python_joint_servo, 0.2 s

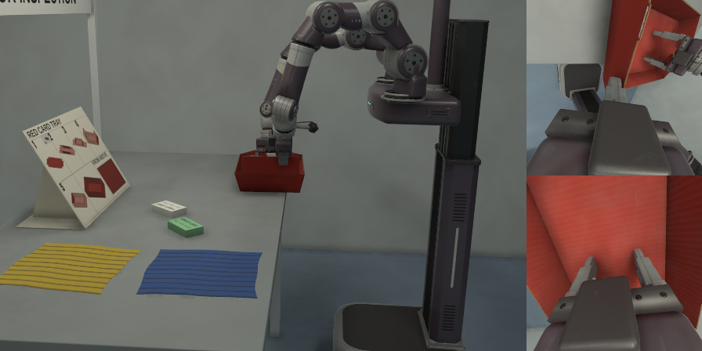R joints -15 69 13 78 -140 -22 63, 477 -21 18, -2 25 -97, 100 8 0, 70. L joints 20 36 43 84 55 41 -66, 413 192 119, 5 -56 -83, 6 -83 56, 0. Torso joints 789. Base. Camera 266 2083 580, 11 -96 -26, -99 -11 1
right.servo_j([-0.258, 1.206, 0.229, 1.355, -2.442, -0.391, 1.098])
right.gripper.move(0.070)
left.servo_j([0.353, 0.636, 0.751, 1.473, 0.965, 0.713, -1.155])
left.gripper.move(0.000)
torso.move(0.789)
base.move(0.000, 0.000, 0.000)

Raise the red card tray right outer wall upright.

right.servo_j([-0.258, 1.228, 0.233, 1.335, -2.429, -0.392, 1.085])
left.servo_j([0.267, 0.655, 0.702, 1.446, 0.952, 0.689, -1.034])
